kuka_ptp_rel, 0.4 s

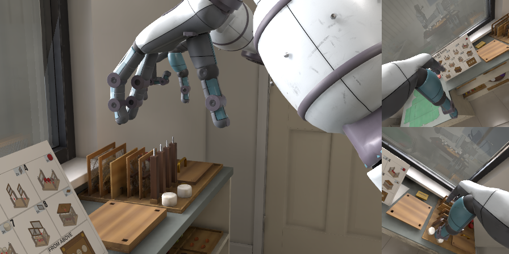R joints 128 30 -76 114 68 -99 80, 678 18 344, 1 0 -100, 100 -2 1, 66, tips 22 -1 153, 22 114 155, 9 55 93. L joints 11 79 66 120 90 -102 19, 460 546 410, 0 1 -100, -100 2 0, 119, tips 21 14 152, 30 -130 154, 6 -130 154. Torso joints 427. Base. Camera 230 1171 543, 30 -93 -23, -95 -31 0

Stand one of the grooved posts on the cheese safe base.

R: PTP_REL {A1 -1.82, A2 3.40, A3 -0.08, A4 0.95, A5 -1.35, A6 1.39, A7 -1.86}
R: GRIP(56.1)
R: SET_thumb({thumb_x -0.9, thumb_y 5.4, thumb_z 0.1})
R: SET_index({index_x -0.9, index_y -5.2, index_z 0.0})
L: PTP_REL {A1 -0.04, A2 0.00, A3 -0.06, A4 -0.06, A5 -0.03, A6 0.06, A7 -0.05}
